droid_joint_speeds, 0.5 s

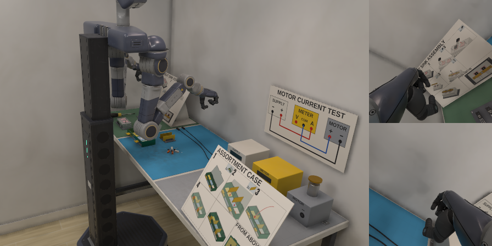R joints -21 -5 16 132 -5 -73 10, 437 -185 254, 31 2 -95, 95 -7 31, 13, tips 18 27 107, 17 67 108, 6 43 74, -10 40 66, -21 39 60. L joints 62 9 -2 123 38 -90 -51, 360 443 262, 26 22 -94, -97 4 -26, 12, tips 17 -28 106, 17 -66 108, 6 -43 74, -10 -41 66, -22 -39 59. Torso joints 698. Base. Camera -605 -1494 811, 52 77 -36, 84 -54 4

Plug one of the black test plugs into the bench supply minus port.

[-0.30, 0.11, -0.37, -0.28, -0.57, 0.04, 0.59, 0.87, 0.000, 0.000, 0.000, 0.000, 0.000, 0.000, 0.000, 0.000, 0.000, 0.000, 0.000, 0.000, 0.000, 0.000, 0.000, 0.00, 0.00, 0.00, 0.00, 0.00, 0.00, 0.00, 0.87, 0.000, 0.000, 0.000, 0.000, 0.000, 0.000, 0.000, 0.000, 0.000, 0.000, 0.000, 0.000, 0.000, 0.000, 0.000, 0.000, 0.000, 0.000, 0.000]
